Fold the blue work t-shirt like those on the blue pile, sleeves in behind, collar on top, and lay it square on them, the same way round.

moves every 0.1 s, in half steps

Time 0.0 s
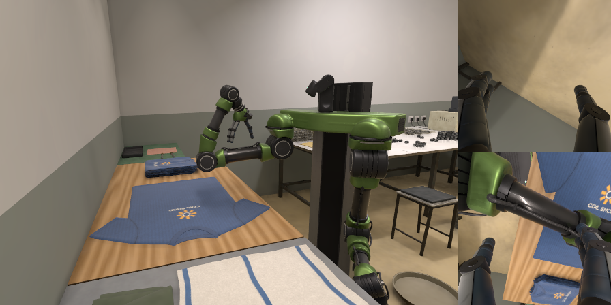C514 R516562581501600500421501439126t500425646i512574647m488574647e471586566 L623720419495588452578533553126t500575645i512426647m488426647e641663518

R503498499
R503496499 L502498501
R503490499e500492500 L502492501e500492500
R502482501e500484500 L502482501e500482500
R502472501e500474500 L500472500e500472500
R502462501e500464500 L500464500e500462500
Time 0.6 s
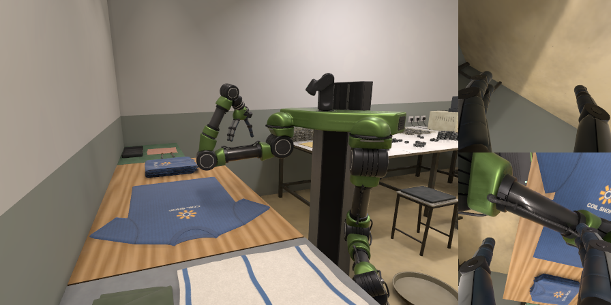C514 R516559581501600500421501439126t500425646i512574647m488574647e471584566 L623718419495588452578533553126t500575645i512426647m488426647e641661518

R503454499e501454498 L500454500e498454499
R503444499e501444498 L503444499e500448500
R504436501e498436499 L503436499e500446500
R504434501e498436499 L503436499e500446500
R503436499e498438499 L500438500e500446500
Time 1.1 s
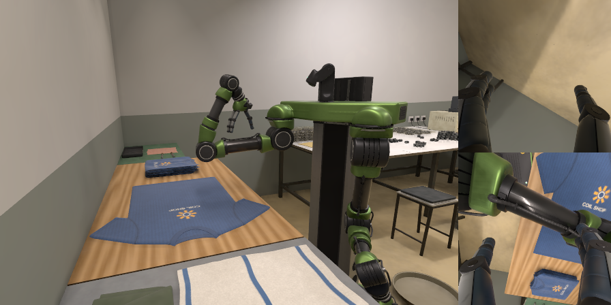C514 R516548581501600500421501439126t500425646i512574647m488574647e471572566 L624706419495588452578533553126t500575645i512426647m488426647e641651518

R502442501e500444500 L500442500e500446500
R502444501e500446500 L500444500e500446500
R502448501e500450500 L500448500e500446500
R503446499e501448498 L502446501e500446500
R503448499e501450498 L503448499e500446500
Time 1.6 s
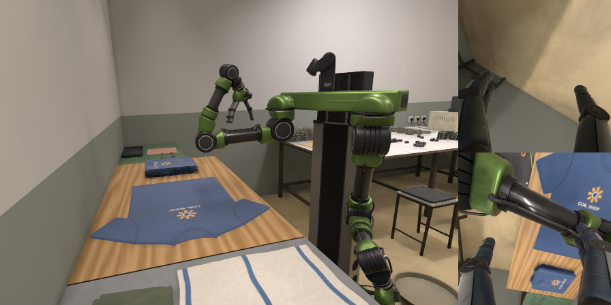C514 R516537581501600500421501439126t500425646i512574647m488574647e471561566 L623695419495588452578533553126t500575645i512426647m488426647e641640518

R503444499e501446498 L503446499e500446500
R504446501e500448500 L503446499e500446500
R504442501e500444500 L500444500e500446500
R504444501e500446500 L500444500e500446500
R503446499e501446498 L500446500e500446500
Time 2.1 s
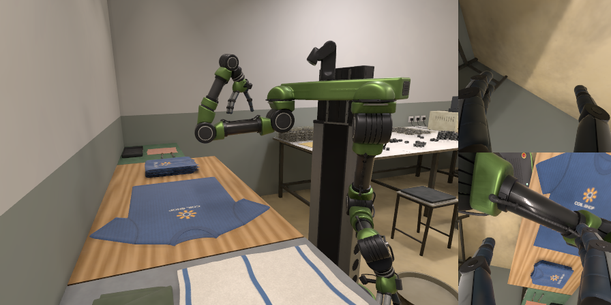C514 R516527581501600500421501439126t500425646i512574647m488574647e471549566 L623685419495588452578533553126t500575645i512426647m488426647e641628518

R503448499e501450498 L502448501e500446500
R502444501e501446498 L503446499e500446500
R502444501e500446500 L503446499e500446500
R502446501e500448500 L503448499e500446500
R503446499e501448498 L500446500e500446500
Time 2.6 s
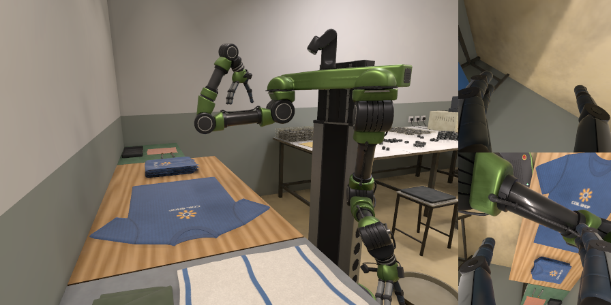C514 R516515581501600500421501439126t500425646i512574647m488574647e471538566 L623674419495588452578533553126t500575645i512426647m488426647e641617518

R503444499e501446498 L500444500e500446500
R504444501e501446498 L500446500e500446500
R504446501e500446500 L503446499e500446500
R504446501e500448500 L502448501e500446500
R503444499e501446498 L502444501e500446500
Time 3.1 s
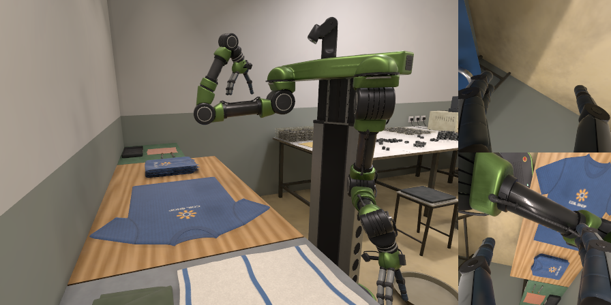C514 R516503581501600500421501439126t500425646i512574647m488574647e471527566 L623661419495588452578533553126t500575645i512426647m488426647e641606518

R503446499e501448498 L502446501e500446500
R503444499e501446498 L503444499e500446500
R503446499e500448500 L503448499e500446500
R503444502e500446500 L503446499e500446500
R503444502e500446500 L500446500e500446500
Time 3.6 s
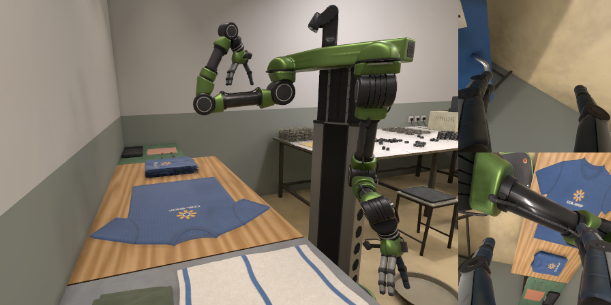C514 R516492581501600500421501439126t500425646i512574647m488574647e471516566 L623650419495588452578533553126t500575645i512426647m488426647e641595518

R503448502e500450500 L500448500e500446500
R503454499e501458498 L500454500e501446498
R503464499e502468497 L503466499e500452500
R503474499 L503476499e500466500
L502486501
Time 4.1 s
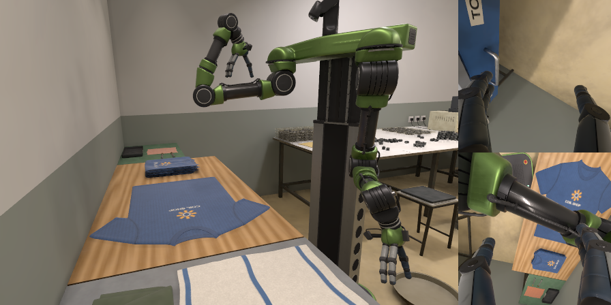C514 R516483581501600500421501439126t500425646i512574647m488574647e471508566 L623642419495588452578533553126t500575645i512426647m488426647e641585518

hold
L502496501
hold
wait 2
R504498501501500498500
R506500502502500497500
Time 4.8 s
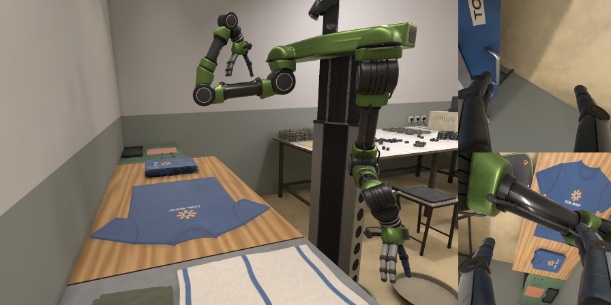C514 R516483581501600500421501439126t500425646i512574647m488574647e471507566 L623641419495588452578533553126t500575645i512426647m488426647e641584518

R506502502506502492500
R508504503508504488500
R509504504511504483500
R513504506513504477500
R514506507518504474500
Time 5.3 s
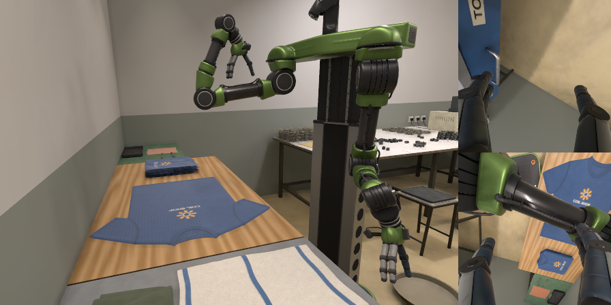C514 R517484581508600505420510441126t500425646i512574647m488574647e472512564 L623641419495588452578533553126t500575645i512426647m488426647e641584518

R516506509521504469500
R516504509525504466500
R514500507530504463500
R513496509534502460500
R510492510539502457500
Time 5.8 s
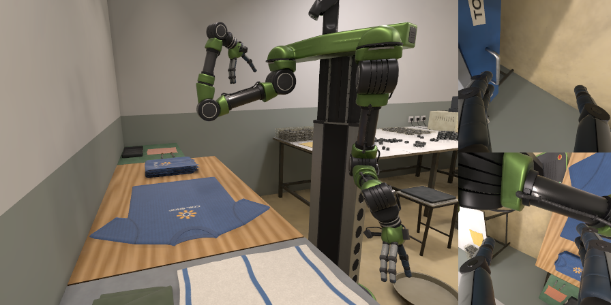C514 R520484584534591523425541448126t500425646i512574647m488574647e477525559 L623641419495588452578533553126t500575645i512426647m488426647e641584518

R506488509543498454500
R500484507550496452500
R491480503554492450500
R481474499558488447500
R471472492562482445500
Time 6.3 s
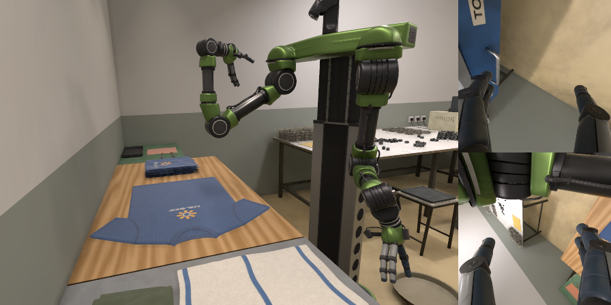C514 R520480585559561552448579467126t500425646i512574647m488574647e488545554 L623641419495588452578533553126t500575645i512426647m488426647e641584518

R459470486566476446500
R444472476570470444500
R430476464571464442500
R416484450572458440500
R403498433572452440500
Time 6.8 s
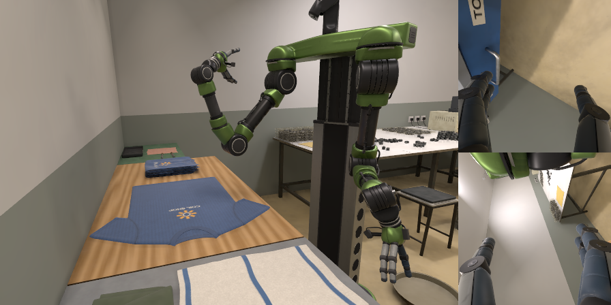C514 R507473581558502582488599506126t500425646i512574647m488574647e508566552 L623641419495588452578533553126t500575645i512426647m488426647e641584518

R393514419572448440500
R385536402572442438500
R383560388570438434500
R384588372567434430500
R392618363564430428500
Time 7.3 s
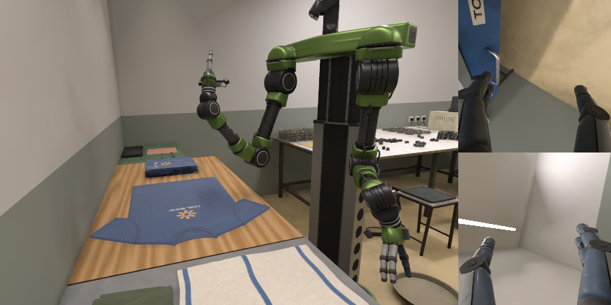C514 R482480560509443582517581555126t500425646i512574647m488574647e535582560 L623641419495588452578533553126t500575645i512426647m488426647e641584518

R404652354564430425500
R419684353561428421500
R439716356558428416500
R456748363554426406500
R472770381550426399500
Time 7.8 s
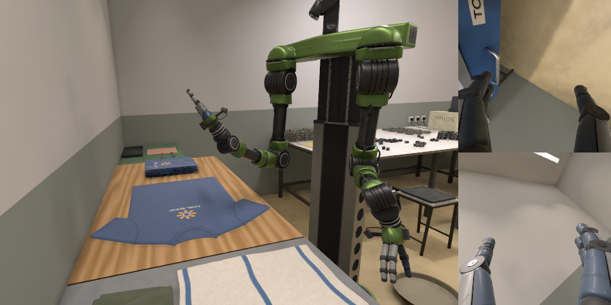C514 R465512532444430544516543589126t500425646i512574647m488574647e563588577 L623641419495588452578533553126t500575645i512426647m488426647e641584518

R483766408541432395500
R489738442528444396500
R489698470516458399500
R488660489506470402500
R491632503498480407500
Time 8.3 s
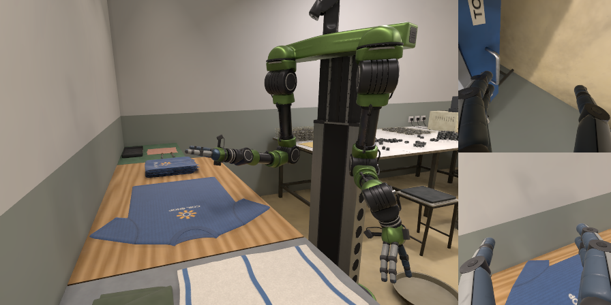C514 R459567515401490496495517598126t500425646i512574647m488574647e578587590 L624641419495588452578533553126t500575645i512426647m488426647e641584518

R493610514493488411500
R499596523489496413500
R502584528487502413500
R509574530484508417500
R515564535485514419500
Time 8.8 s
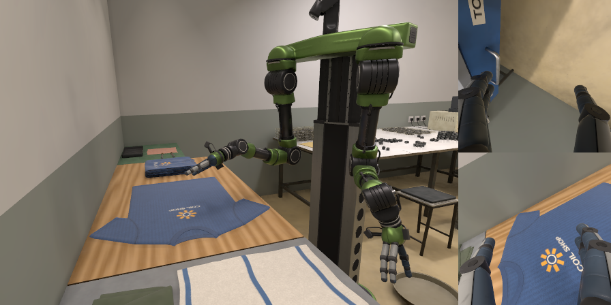C514 R459587518411544491502525597126t500425646i512574647m488574647e578587587 L624641419495588452578533553126t500575645i512426647m488426647e641584518

R521554536484518424500
R524542539486522428500
R527532538487524430500
R530522538488526436500
R531516536489528442500
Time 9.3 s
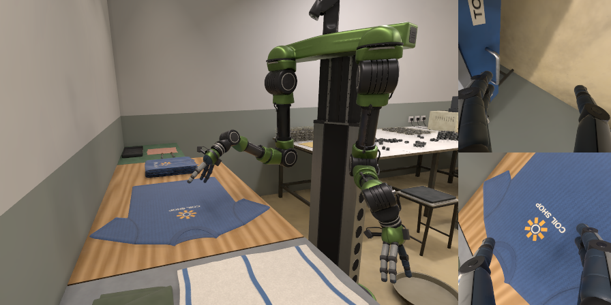C514 R465598526448585494533527591126t500425646i512574647m488574647e571588581 L623641419495588452578533553126t500575645i512426647m488426647e641584518

R532510534490528447500
R531504533492528451500
R530498530493524457500
R528496526494522462500
R525494524495520468500
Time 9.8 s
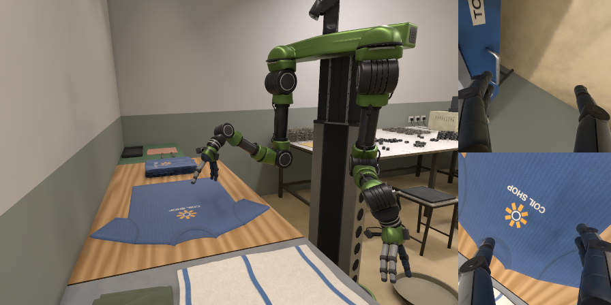C514 R472600533478597495556517581126t500425646i512574647m488574647e565588578 L623641419495588452578533553126t500575645i512426647m488426647e641584518

R521494519496518473500
R518494517497514479500
R514496512499512484500
R509496508500508490500
hold
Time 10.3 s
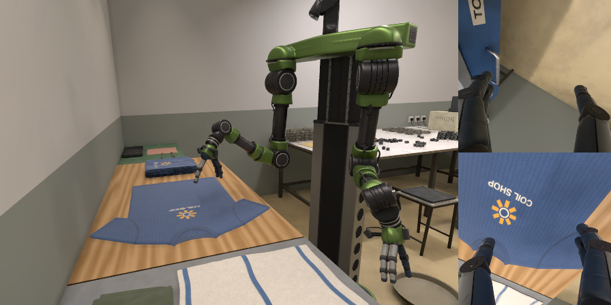C514 R475599536492600494566510575126t500425646i512574647m488574647e561588577 L623641419495588452578533553126t500575645i512426647m488426647e641584518

R503498502
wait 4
R503498502
hold
hold
hold
L501498498499498502500t500498500i500502500m500502500
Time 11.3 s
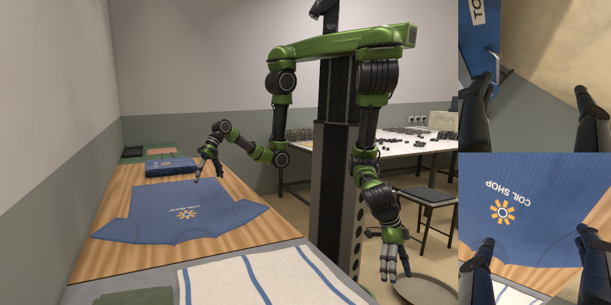C514 R476599536493600495567509574126t500425646i512574647m488574647e561588577 L623641419495588452578533553126t500575645i512426647m488426647e641584518

L499496497t500490500i500510500m500510500
L498492492495494504500t500488500i500512500m500512500
L496488488492492504500t500489500i500511500m500511500
L494484481488486507500t500489500i500511500m500511500
L491480477487482508500t500489500i500511500m500511500
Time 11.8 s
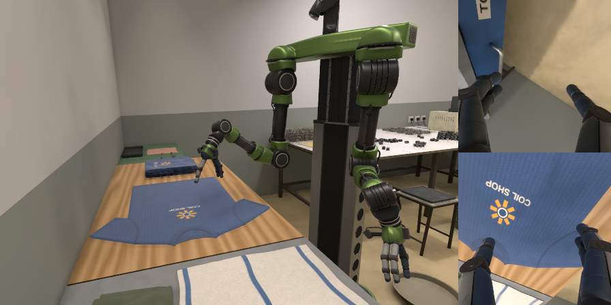C514 R476599536493600495567508574126t500425646i512574647m488574647e561588577 L623640418495586450576536555105t500562646i512440647m488440647e641584517

L490474472483478510500t500489500i500511500m500511500
L488470468481474514500t500489500i500511500m500511500
L486464464478472514500t500489500i500511500m500511500
L486462461476468517500t500490500i500510500m500510500
L486460461478466519500t500492499
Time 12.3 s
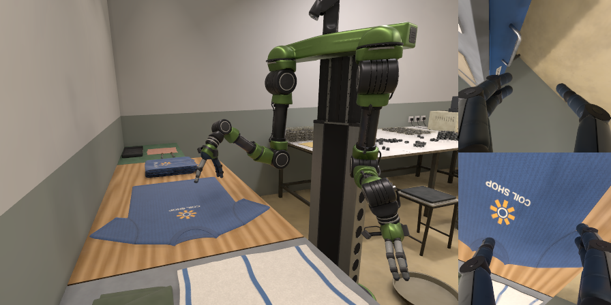C514 R476599536493600495567509574126t500425646i512574647m488574647e561588577 L620633410498578437560551562068t500543646i512458647m488458647e641585515

L486458464476464520500t500498500i500502500m500502500
L488458465479464520500t500492499i500507499m500507499
L488458468479464520500t500499500i500501500m500501500
L489460470481464521500t500501500
L489460473480464522500
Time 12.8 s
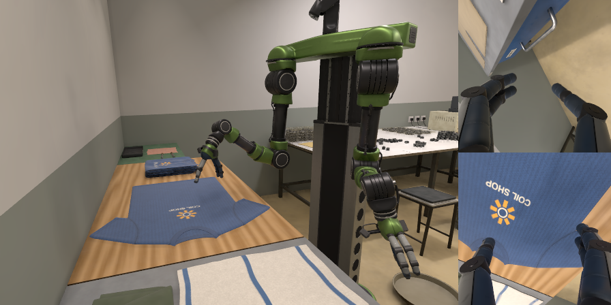C514 R476599536493600495567508574126t500425646i512574647m488574647e561588577 L617624402506568427535567565058t500538645i512463647m488463647e640586511

L491462477481462524500
L491462477481462524500
L492464480484462523500
L491466482486464524500
L490468486487464525500
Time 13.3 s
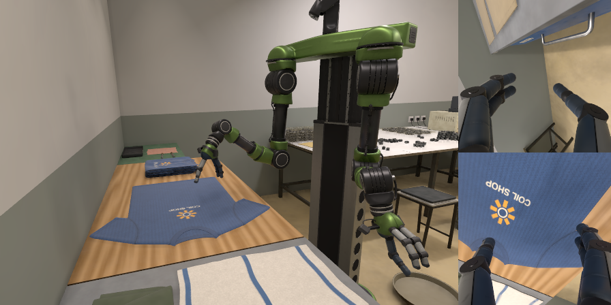C514 R476599536493600495567508574126t500425646i512574647m488574647e561588577 L615617398516560422506579562060t500539645i512462647m488462647e639587508

L490470486487464525500
L491470489487464525500
L490472490490464525500
L489474495492464526500
L489476495492464526500
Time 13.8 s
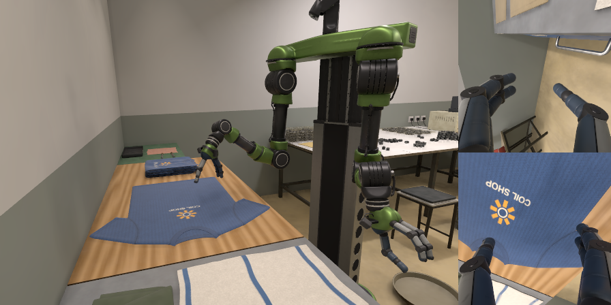C514 R476599536493600495567508574126t500425646i512574647m488574647e561588577 L613611395525558422479582554060t500539645i512462647m488462647e638587504

L488478497494464527500
L487480498494464527500
L484482501495464528500
L483484503497464529500
L482486505497464529500
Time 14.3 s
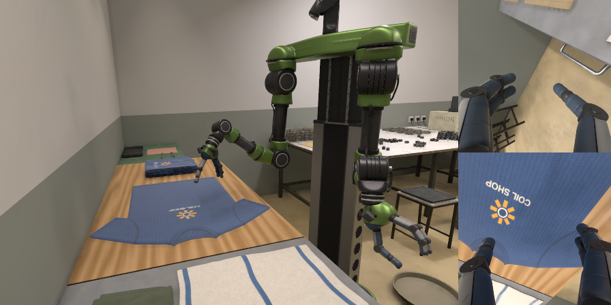C514 R476599536493600495567509574126t500425646i512574647m488574647e561588577 L610607395534561428448576540060t500539645i512462647m488462647e637588501

L481486506500464529500
L480488508500466529500
L477488509501466530500
L476492510501466530500
L475492512504466529500
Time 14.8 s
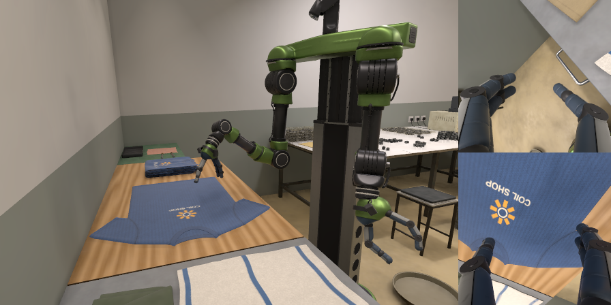C514 R476599536493600495567508574126t500425646i512574647m488574647e561588577 L606605396538567437428564525060t500539645i512462647m488462647e635588498

L474494514506466531500
L471494514506466531500
L468494515507468532500
L466494518507468532500
L465494520510468531500
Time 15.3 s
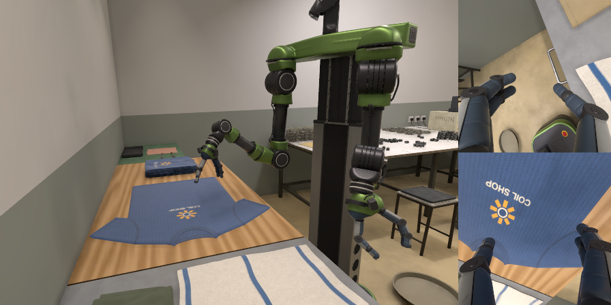C514 R476599536493600495567508574126t500425646i512574647m488574647e561588577 L600604399536578449412546508060t500539645i512462647m488462647e634588495

L462494520510468531500
L460494519510470531500
L459494521512470532500
L457494524513470531500
L456492526515470532500
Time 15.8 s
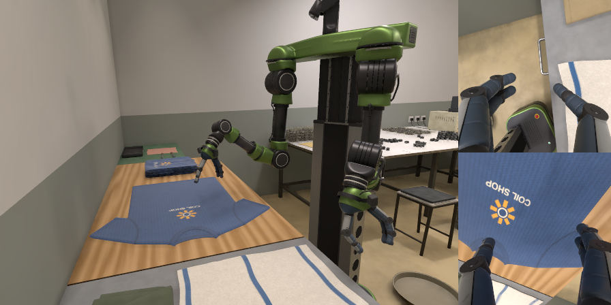C514 R476599536493600495567508574126t500425646i512574647m488574647e561588577 L591603404526589464404523488060t500539645i512462647m488462647e633588492

L453492526517472531500
L453490526517472531500
L451490525517474531500
L450488527517474531500
L453488526518476530500
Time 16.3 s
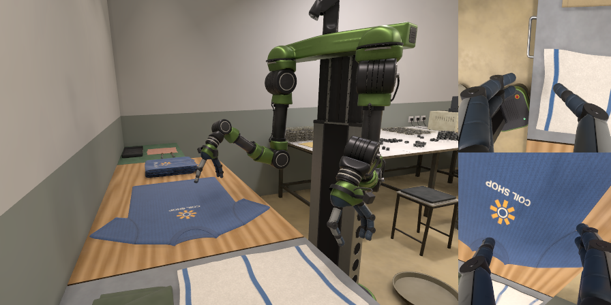C514 R476599536493600495567508574126t500425646i512574647m488574647e561588577 L580602409512597479405505470060t500539645i512462647m488462647e631588490

L456486526520478528500
L463486523517480524500
L466488521515484520500
L471490517512488518500
L478490514510490514500
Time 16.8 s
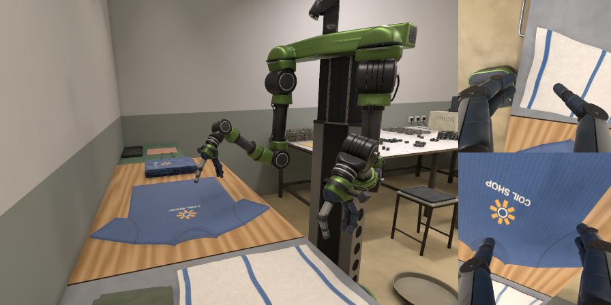C514 R476599536493600495567508574126t500425646i512574647m488574647e561588577 L572600414497600491410494457060t500539645i512462647m488462647e630588489

L483492510508492510500
hold
L495498504502498504500
hold
hold
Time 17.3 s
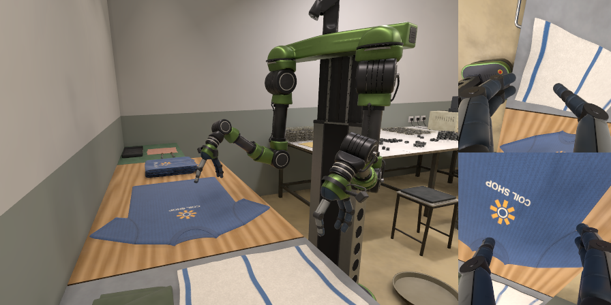C514 R476599536493600495567508574126t500425646i512574647m488574647e561588577 L569599416493600495412491454060t500539645i512462647m488462647e630588488

hold
hold
L502498501
L503496502
hold
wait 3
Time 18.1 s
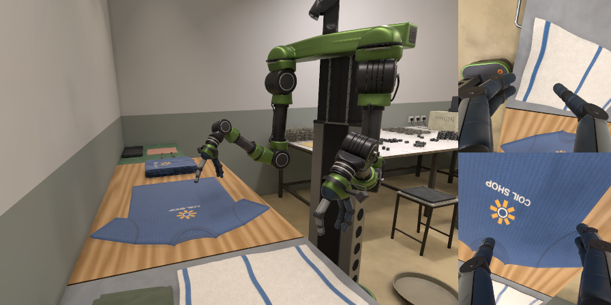C514 R476599536493600495567509574126t500425646i512574647m488574647e561588577 L569598416492600495412491454060t500539645i512462647m488462647e630588489

B500493494
B499481483
B497467471
B495455460
B494445451
